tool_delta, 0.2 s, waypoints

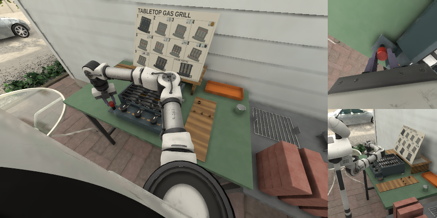R -324 492 460, 0 100 0, 90 0 44, 28. Base. Head 24 50. Camera 1426, 0 77 64, 100 0 0

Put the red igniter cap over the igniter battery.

R501501504500500562472 B500500500
